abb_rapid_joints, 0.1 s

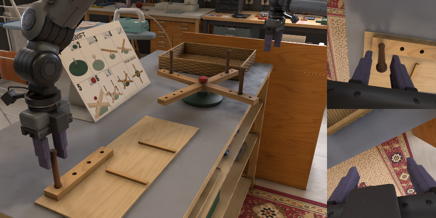R joints -13 -9 33 110 -10 -94 -24, 300 -400 145, 0 0 -100, 0 -100 0, 94. L joints 54 66 -118 44 -32 26 -82, 302 721 105, 0 0 -100, 20 -98 0, 36. Torso joints 651. Base. Camera -276 1023 503, 59 -69 -42, -76 -65 0
T_ROB_R: MoveAbsJ [-12.6,-9.1,32.8,109.6,-9.6,-94.2,-24.3], vmax, fine, tool0;
T_ROB_R: g_MoveTo 94.0;
T_ROB_L: MoveAbsJ [54.3,66.1,-117.7,44.4,-31.8,26.1,-81.6], vmax, fine, tool0;
T_ROB_L: g_MoveTo 36.2;
Set_torso [650.7];
Set_base [0.0,0.0,0.0];

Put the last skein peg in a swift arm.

T_ROB_L: MoveAbsJ [53.4,65.5,-117.6,43.6,-31.1,26.3,-81.2], vmax, fine, tool0;
Set_base [-0.1,-0.2,0.0];
